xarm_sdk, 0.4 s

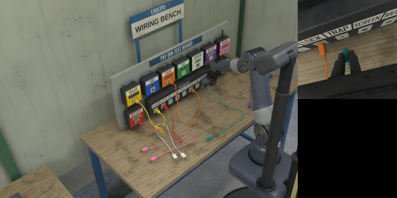R 593 -98 70, 50 0 -86, 1 -100 1, 14. Base. Camera -602 1150 1242, 67 -46 -58, -62 -78 -8
arm.set_servo_cartesian([593.1, -97.8, 70.4, 179.4, -30.2, 1.0])
arm.set_gripper_position(106)
base.move(0.0, 0.0, 0.0)

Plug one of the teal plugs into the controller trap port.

arm.set_servo_cartesian([602.2, -97.4, 64.2, 179.3, -30.3, 1.1])
arm.set_gripper_position(0)
base.move(0.1, 0.0, 0.0)
